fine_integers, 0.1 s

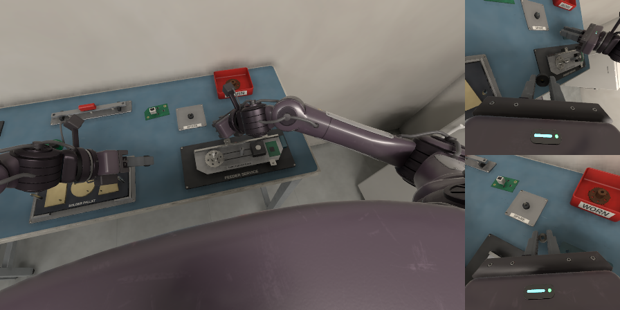R 532 -73 46, 61 34 -72, 48 -87 0, 16. L 401 145 120, 27 -63 -73, -35 -77 54, 27. Base. Head -14 62. Camera 117 -14 614, 45 -11 -89, -24 -97 0
53171,-7318,4558,-26636,-6869,-10724,1638,40094,14468,11964,24205,-3308,4948,2655,0,0,0,-2379,10886

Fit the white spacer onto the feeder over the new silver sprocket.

50066,-6214,7693,-26253,-7632,-10551,0,40065,14465,11983,24210,-3310,4954,0,-4,-1,0,-2379,10882
